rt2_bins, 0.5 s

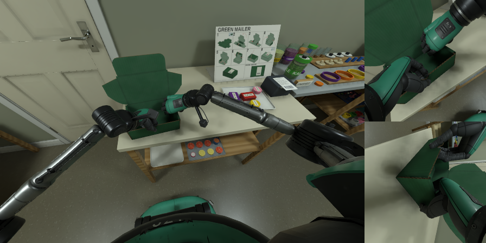R 550 -61 30, 62 0 -79, -7 100 -5, 21, tips 16 34 123, 21 71 125, 4 68 125, -13 64 122, -28 66 109. L 439 34 52, -5 -28 -96, -99 15 1, 0, tips 17 -41 124, 22 -54 123, 5 -51 125, -12 -47 120, -28 -51 109. Base. Head -11 45. Camera 136 -15 477, 59 -14 -79, -19 -98 3

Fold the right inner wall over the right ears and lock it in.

0 128 128 128 128 128 128 241 128 132 126 127 126 127 128 127 128 128 127 128 128 128 128 128 128 128 128 128 128 253 128 128 128 128 128 128 128 128 128 128 128 128 128 128 128 128 128 128 128 128
